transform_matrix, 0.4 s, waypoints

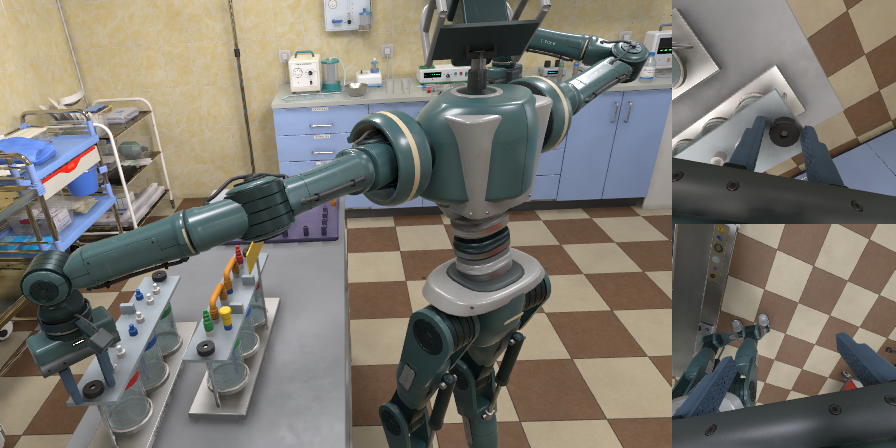R 281 -386 340, 0 0 -100, 0 -100 0, 110. L 52 806 163, 2 0 -100, -16 99 0, 40. Base. Camera -660 777 731, 75 -47 -46, -55 -83 -5
right matrix: 1.000 0.000 0.000 0.281 0.000 -1.000 0.000 -0.386 0.000 0.000 -1.000 0.340; gripper: 0.110
left matrix: -0.987 -0.162 0.015 0.052 -0.162 0.987 0.000 0.806 -0.015 -0.003 -1.000 0.163; gripper: 0.040
base: 0.000 0.000 0.000

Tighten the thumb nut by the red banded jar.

right matrix: 1.000 0.000 0.000 0.281 0.000 -1.000 0.000 -0.386 0.000 0.000 -1.000 0.339
left matrix: -0.870 0.494 0.011 0.052 0.494 0.870 -0.001 0.806 -0.010 0.005 -1.000 0.163; gripper: 0.022
base: 0.001 0.000 0.000
